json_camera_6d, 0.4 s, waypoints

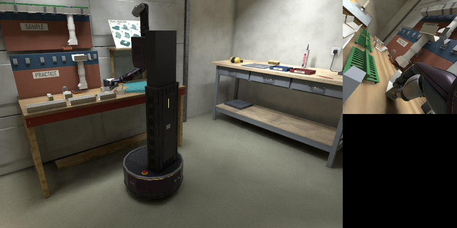R -565 -243 2085, -49 82 30, -87 -45 -19, 1, tips 13 30 105, 20 43 106, 5 43 106, -9 34 56, -18 33 50. Base. Camera 1301, 1 -93 -36
{"arm": {"position": [-0.565, -0.243, 2.085], "rotation": [0.020, 0.354, -0.935, -0.872, -0.452, -0.190], "gripper": 0.001, "thumb": [0.013, 0.030, 0.105], "index": [0.020, 0.043, 0.106], "middle": [0.005, 0.043, 0.106], "ring": [-0.009, 0.034, 0.056], "little": [-0.018, 0.033, 0.050]}, "base": [0.000, 0.000, 0.000]}

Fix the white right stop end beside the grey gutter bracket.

{"arm": {"position": [-0.565, -0.250, 2.082], "rotation": [0.020, 0.355, -0.935, -0.872, -0.451, -0.190], "gripper": 0.000, "thumb": [0.021, 0.077, 0.066], "index": [0.011, 0.016, 0.088], "middle": [0.002, 0.019, 0.086], "ring": [-0.009, 0.033, 0.052], "little": [-0.017, 0.034, 0.047]}, "base": [0.000, 0.000, 0.000]}
